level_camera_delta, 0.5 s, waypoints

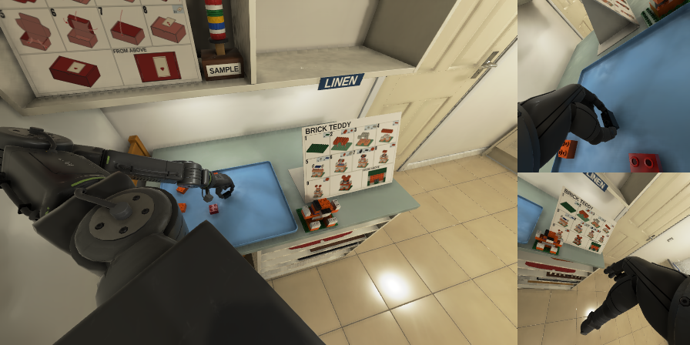R 380 246 -23, 0 100 0, 34 0 94, 81, tips 13 -10 103, 18 89 104, 3 90 105, -11 90 102, -24 88 86. L -130 575 393, 0 100 0, -74 0 -67, 15, tips 13 -20 104, 15 -58 105, 6 -37 61, -8 -34 53, -18 -33 49. Base. Head 43 49. Camera 612, 0 75 66, 100 0 0

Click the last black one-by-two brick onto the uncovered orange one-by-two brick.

R500500500t500500500 L568438486501550499485t503470488i503531486m500500496r500500497l501500497 B500500500 E499500
